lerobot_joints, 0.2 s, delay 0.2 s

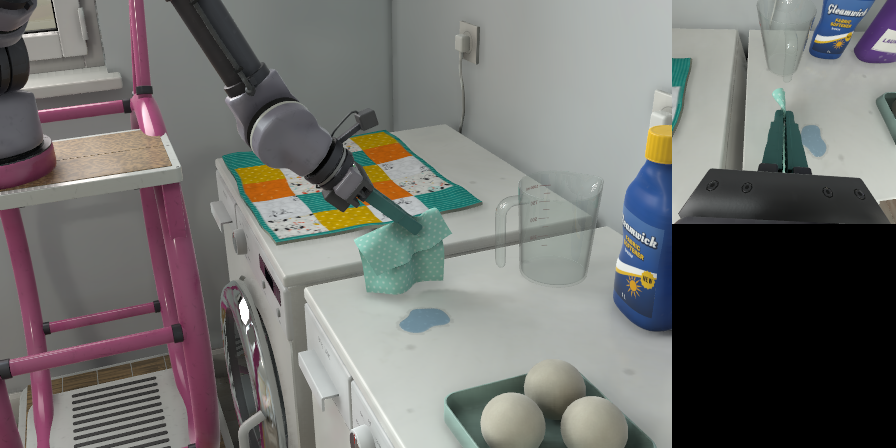R joints -32 48 20 110 129 24 1, 614 474 964, 12 73 -67, 99 -16 0, 2. Camera 1552 68 1442, -87 27 -42, 32 95 -4
{"j1.pos": -31.8, "j2.pos": 47.8, "j3.pos": 19.6, "j4.pos": 110.2, "j5.pos": 128.8, "j6.pos": 24.2, "j7.pos": 1.3, "grip.pos": 3}

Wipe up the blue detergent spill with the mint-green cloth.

{"j1.pos": -32.1, "j2.pos": 47.8, "j3.pos": 19.5, "j4.pos": 110.1, "j5.pos": 129.0, "j6.pos": 24.2, "j7.pos": 1.3, "grip.pos": 5}
